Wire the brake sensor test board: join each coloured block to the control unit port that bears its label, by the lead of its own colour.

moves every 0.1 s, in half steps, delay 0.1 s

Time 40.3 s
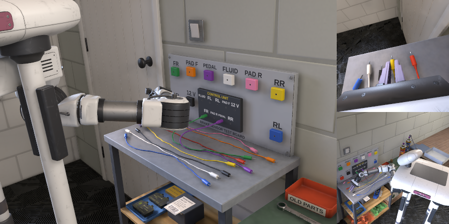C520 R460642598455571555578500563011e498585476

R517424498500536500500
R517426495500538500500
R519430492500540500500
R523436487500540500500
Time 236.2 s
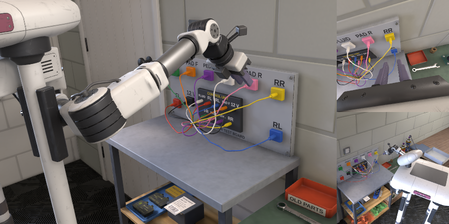C520 R553572496556571544562500421024e461558406

done
